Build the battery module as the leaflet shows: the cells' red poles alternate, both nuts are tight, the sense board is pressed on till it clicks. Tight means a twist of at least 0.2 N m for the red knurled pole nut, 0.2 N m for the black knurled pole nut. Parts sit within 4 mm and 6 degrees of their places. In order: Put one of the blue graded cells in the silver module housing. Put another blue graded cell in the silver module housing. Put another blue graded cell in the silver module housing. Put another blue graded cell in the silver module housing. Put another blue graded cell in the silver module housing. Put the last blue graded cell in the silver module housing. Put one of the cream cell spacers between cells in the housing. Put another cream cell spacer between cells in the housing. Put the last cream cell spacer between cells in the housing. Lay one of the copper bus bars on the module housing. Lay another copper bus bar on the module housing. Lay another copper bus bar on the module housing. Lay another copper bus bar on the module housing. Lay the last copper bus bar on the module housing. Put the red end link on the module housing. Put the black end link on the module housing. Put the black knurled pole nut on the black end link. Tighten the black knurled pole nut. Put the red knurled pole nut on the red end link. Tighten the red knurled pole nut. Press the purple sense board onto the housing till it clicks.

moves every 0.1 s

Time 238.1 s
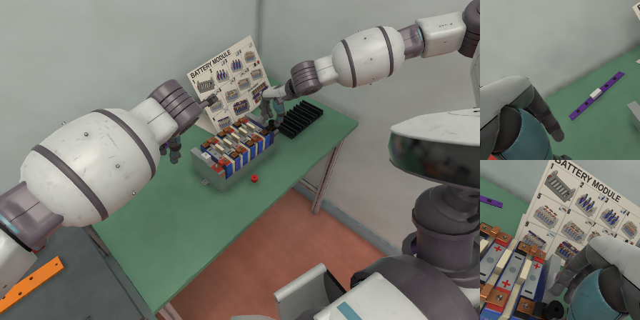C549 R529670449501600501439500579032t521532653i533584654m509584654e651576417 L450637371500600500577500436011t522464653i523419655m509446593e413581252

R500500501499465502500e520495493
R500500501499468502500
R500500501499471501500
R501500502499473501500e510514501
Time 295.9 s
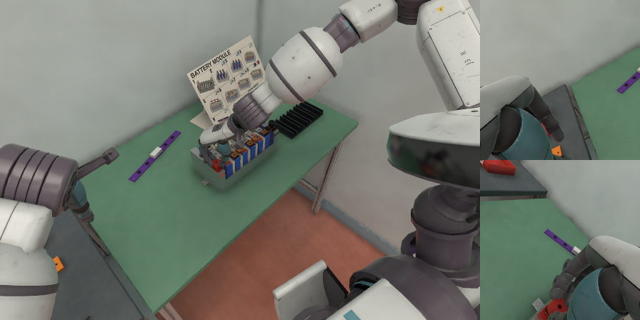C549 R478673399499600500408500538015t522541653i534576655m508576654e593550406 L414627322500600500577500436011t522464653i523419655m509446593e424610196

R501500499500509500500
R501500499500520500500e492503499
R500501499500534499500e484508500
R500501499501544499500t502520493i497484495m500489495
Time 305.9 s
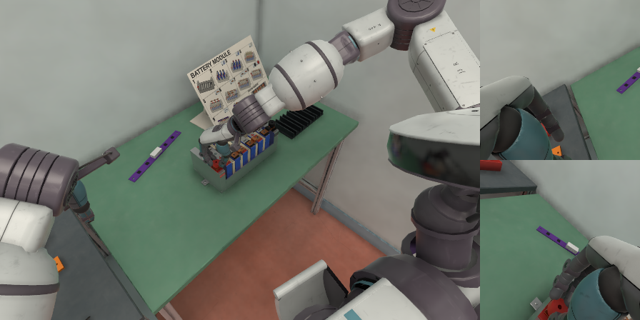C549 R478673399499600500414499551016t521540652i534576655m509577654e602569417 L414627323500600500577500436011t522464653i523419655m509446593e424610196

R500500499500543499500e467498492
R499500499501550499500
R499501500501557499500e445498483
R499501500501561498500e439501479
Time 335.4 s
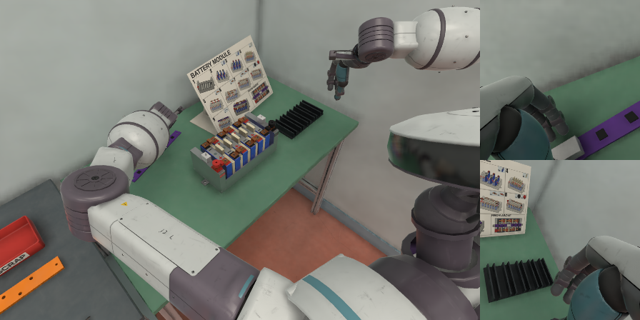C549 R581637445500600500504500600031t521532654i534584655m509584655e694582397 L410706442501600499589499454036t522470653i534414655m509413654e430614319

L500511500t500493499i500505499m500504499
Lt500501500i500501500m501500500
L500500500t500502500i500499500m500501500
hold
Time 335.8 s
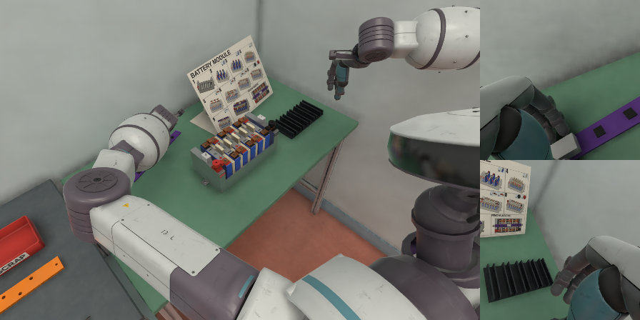C549 R581637445500600500504500600031t521532654i534584655m509584655e694581397 L410708442500600500589499454034t521469653i534415654m509414654e430616320

hold
hold
Lt500498500i500503500m500502500
Lt500494500i500507500m500506500
Lt500491500i500510500m500509500
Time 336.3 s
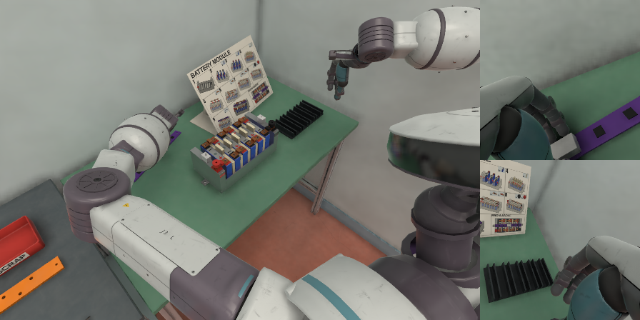C549 R581637445500600500504500600031t521532654i534584655m509584655e694582397 L410708442500600500589499454030t522467653i534418655m509417654e430616320

Lt500490500i500505500m500510500
Lt500499500i500505500m500504500
Lt500497499i499503499m500501499
Lt501485495i499508497m500506496
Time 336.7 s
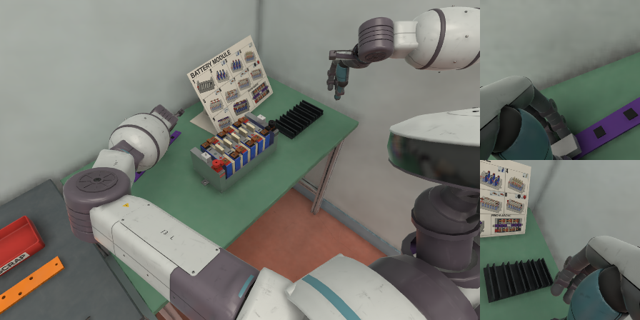C549 R581637445500600500504500600031t521532654i534584655m509584655e694582397 L410708442500600500589499454021t521464653i534423655m509423654e430616320

Lt503474491i498512496m499510495
Lt503472490i498513495m499512495
Li498514495
Lt503474491m499513495
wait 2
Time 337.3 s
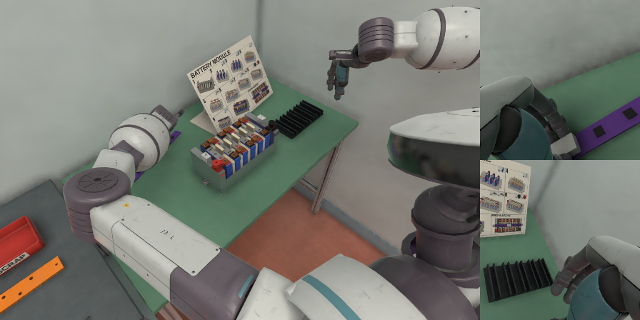C549 R581637445500600500504500600031t521532654i534584655m509584655e694582397 L410708442500600500589499454018t521462652i534424654m509423654e430616320

L500493500
L500485500e499489500
L500480500
L501482500
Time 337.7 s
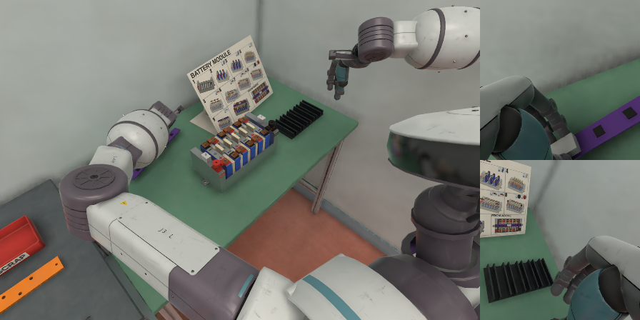C549 R581637445500600500504500600031t521532654i534584655m509584655e694581397 L410703442500600500589500454018t521462652i534424654m508423654e430612319

L501490499
L500496500
L499500500
hold
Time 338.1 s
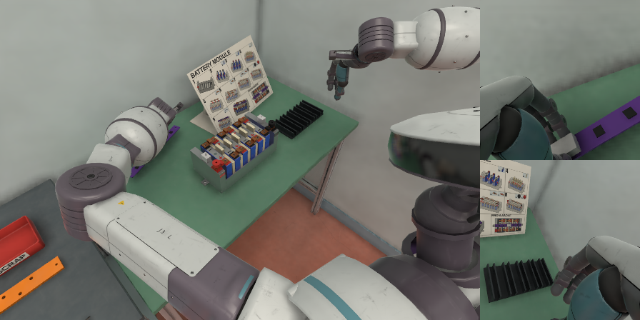C549 R581637445500600500504500600031t521532654i534584655m509584655e694581397 L410701442500600500589499454018t521462652i534424654m508423654e429611319

L500497500
L501487500
L501474500
L502460500e497479495
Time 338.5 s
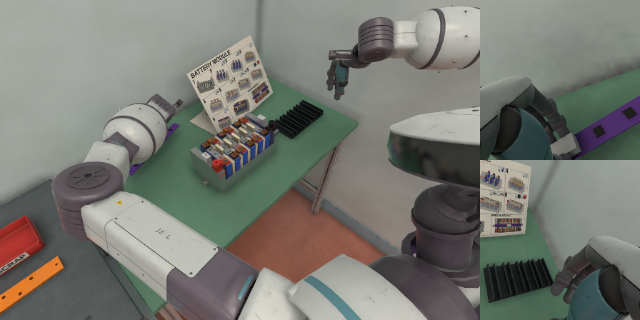C549 R581637445500600500504500600031t521532654i534584655m509584655e694581397 L410696442500600500589499454018t521462652i534424654m508423654e429609318

L505450499e497472494
L513446498499501500500
R501500500 L521449498499503500500
L531457497500504500500e499476495
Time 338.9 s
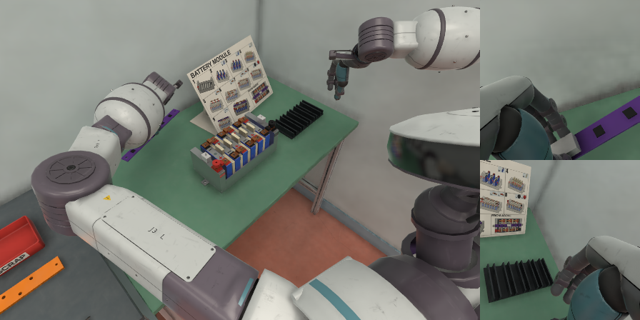C549 R581637445500600500504500600031t521532654i534584655m509584655e694582397 L415675441500600500588500453018t521462652i534424654m508423654e427599315

L540464496500504500500
L548475495499505501500
L553484495499506500500
L556493494500506500500e503492503
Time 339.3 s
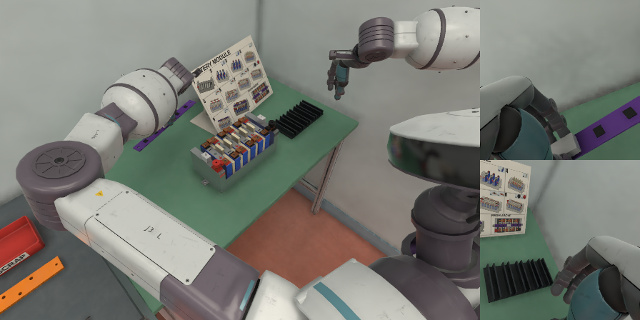C549 R581637445500600500504500600031t521532654i534584655m509584655e694582397 L434664439499600500585501447018t521462652i534424654m508423654e428592314

L557498494500506500500e505492506
L557500494500506500500e507492509
L556499494499506500500e508494511
L556500494499507500500e509497513
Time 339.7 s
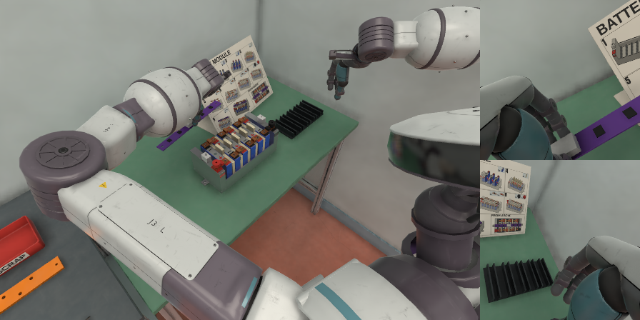C549 R581637445500600500504500600031t521532654i534584655m509584655e694581397 L457663437498600501580502440018t521462652i534424654m508423654e430589317

L557501494500507500500e510496514
L556499495500506500500
L556501494500506500500
L553503494500506500500e514498518
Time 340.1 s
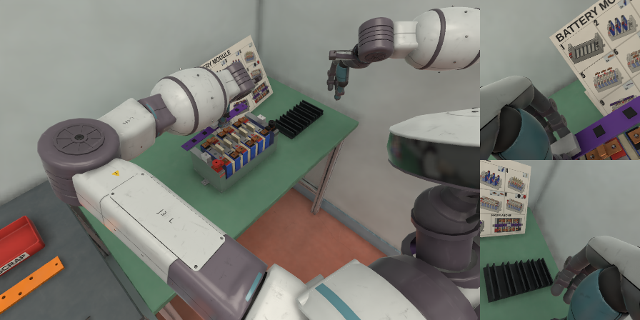C549 R581637445500600500504500600031t521532654i534584655m509584655e694582397 L480663434497600502574503433018t521462652i534424654m508423654e434588323

L548508495500505500500e514499518
L531514497500503500500
L514520498
L502511501
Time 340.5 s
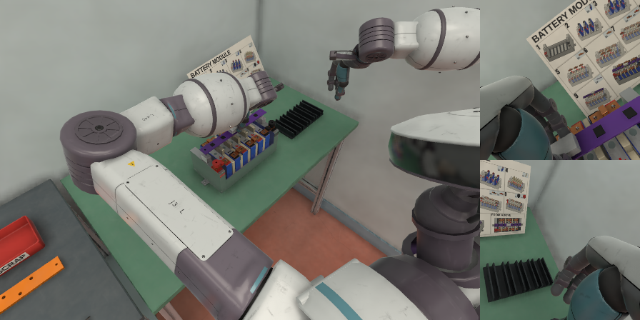C549 R581637445500600500504500600031t521532654i534584655m509584655e694582397 L494668433497600502570504429018t521462652i534424654m508423654e439589329

L499505500
hold
hold
hold
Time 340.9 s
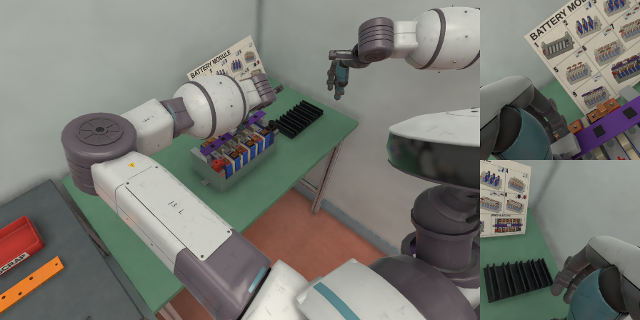C549 R581637445500600500504500600031t521532654i534584655m509584655e694582397 L494669433497600502570503429018t521462653i534424654m508423654e438590329

hold
L500500500
L501500500
hold
hold
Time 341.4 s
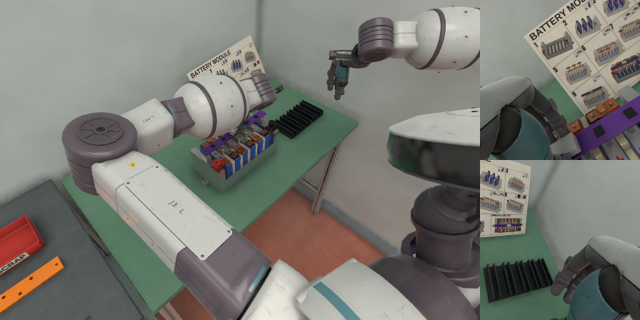C549 R581637445500600500504500600031t521532654i534584655m509584655e694582397 L494669433497600502570503429018t521462652i534424654m508423654e439590329

hold
L499503500
L499507500499501500500
L499509499
L500508500500500500500
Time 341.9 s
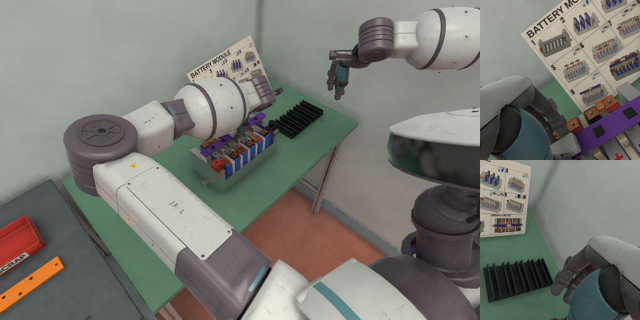C549 R581637445500600500504500600031t521532654i534584655m509584655e694582397 L494672433497600501570502429018t521462653i534424654m508423654e439591329

L500505500
hold
L500500500
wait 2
L500502500
L500504500
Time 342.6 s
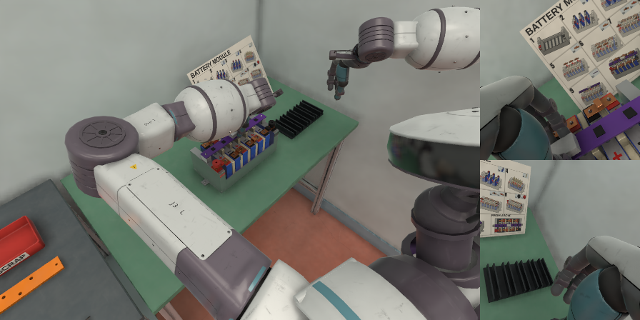C549 R581637445500600500504500600031t521532654i534584655m509584655e694582397 L494673433497600501570503429018t521462652i534424654m508423654e438592329

L500506500e501499501
L500507500
hold
hold
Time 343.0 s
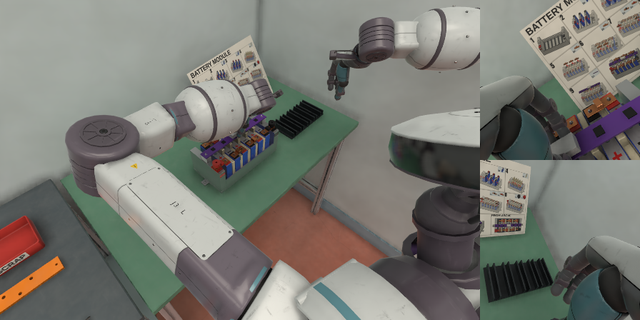C549 R581637444500600500504500600031t521532654i534584655m509584655e694582397 L494674433497600502570503429018t521462652i534424654m508423654e439592330

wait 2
L500504500
L500501500
L500500500
L500498500
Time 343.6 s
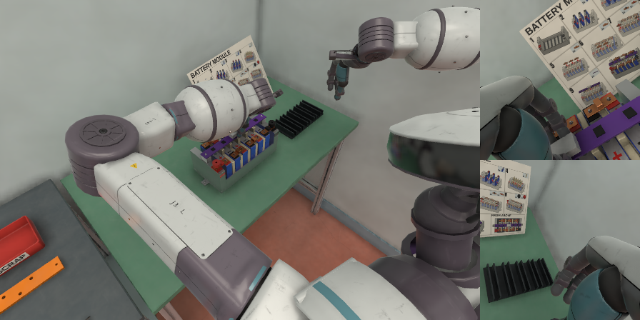C549 R581637445500600500504500600031t521532654i534584655m509584655e694582397 L494673433497600501570503429018t521462652i534424654m508423654e439592329

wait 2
L501499500t501486496i499507498m500507497
Lt500499500i500501500m500501500
L500500500t500501500i500499500m500499500
hold
Lt500500499i500499500m500499500
Lt500501500m500499500
Lt500504500i500495500m500495500
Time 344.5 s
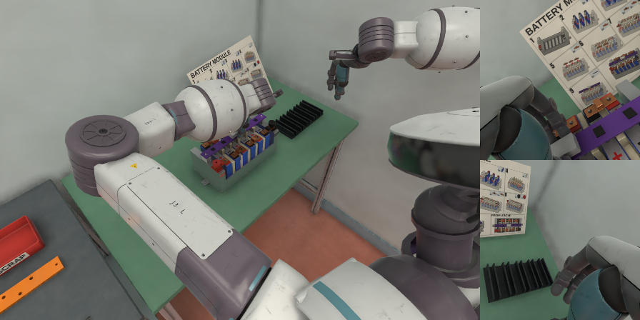C549 R581637445500600500504500600031t521532654i534584655m509584655e694582397 L494673433497600501570503429024t521465653i534421655m509420654e439592329

Lt500508501i500491500m500492500
Lt500506501i500493500
hold
hold
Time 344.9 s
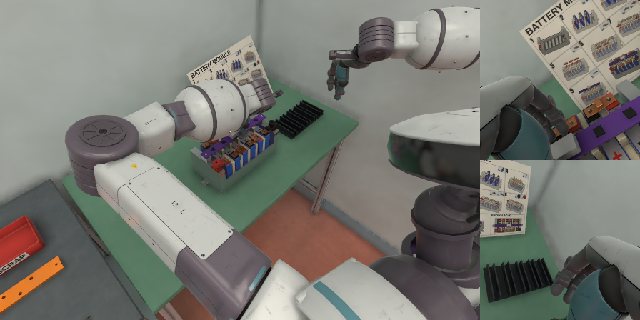C549 R581637445500600500504500600031t521532654i534584655m509584655e694582397 L494673433497600501570503429038t521471654i534413655m509413655e439592329

L500489499
L498477496
L489470485e489483482
L480473472e481484470
